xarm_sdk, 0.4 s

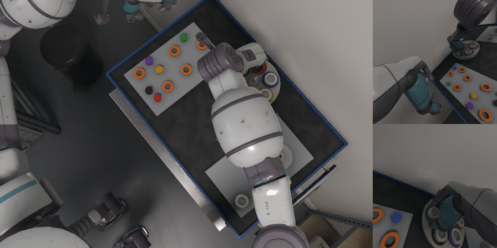R 840 132 64, 1 1 -100, 97 -23 0, 36, tips 21 30 153, 34 86 155, 9 87 155. L 698 391 194, 1 0 -100, -94 35 -1, 24, tips 24 -27 133, 25 -89 135, 8 -54 93. Base. Camera 486 -25 1042, 10 13 -99, 77 -63 0
right.set_servo_cartesian([840.1, 132.3, 64.0, 179.7, -0.5, 76.8])
right.set_gripper_position(257)
right.move_thumb(21.1, 29.8, 153.5)
right.move_index(33.8, 85.7, 155.0)
right.move_middle(9.0, 86.7, 154.9)
left.set_servo_cartesian([697.7, 391.1, 193.6, -179.3, 0.1, -110.3])
left.set_gripper_position(169)
left.move_thumb(23.8, -27.4, 133.0)
left.move_index(25.0, -88.8, 135.2)
left.move_middle(8.1, -54.1, 92.9)
base.move(0.0, 0.0, 0.0)

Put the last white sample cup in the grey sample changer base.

right.set_servo_cartesian([834.0, 125.0, 105.2, 179.7, -0.5, 78.8])
right.set_gripper_position(335)
right.move_thumb(21.0, 24.3, 153.4)
right.move_index(33.8, 91.7, 155.0)
right.move_middle(9.0, 91.4, 154.9)
left.set_servo_cartesian([697.5, 391.0, 193.8, -179.3, 0.1, -110.3])
left.set_gripper_position(167)
left.move_thumb(23.7, -27.4, 132.9)
left.move_index(24.7, -88.6, 135.5)
left.move_middle(8.6, -54.2, 93.0)
base.move(0.1, 0.1, 0.0)
